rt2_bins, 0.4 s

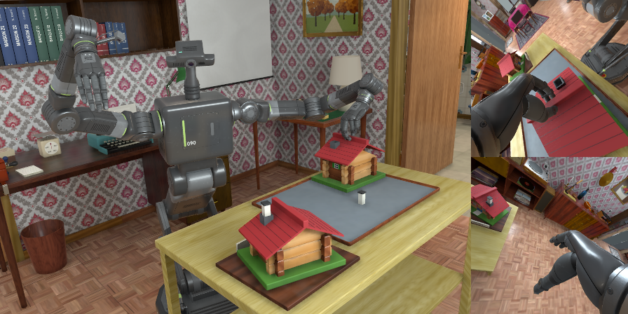R 432 -373 1268, 0 0 -100, 100 0 0, 96, tips 15 -12 123, 21 106 124, 4 106 125, -13 107 122, -28 104 102. L 318 552 992, 2 0 -100, -19 98 0, 11, tips 16 -33 124, 24 -59 125, 7 -58 126, -11 -42 56, -22 -41 51. Base. Camera 1613 -444 1445, -89 34 -31, 38 92 -7

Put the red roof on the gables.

0 128 128 128 128 128 128 0 128 128 128 128 128 128 128 128 128 128 128 128 128 128 128 128 127 120 127 127 126 255 127 128 128 128 128 128 128 128 128 128 128 128 128 128 128 128 128 128
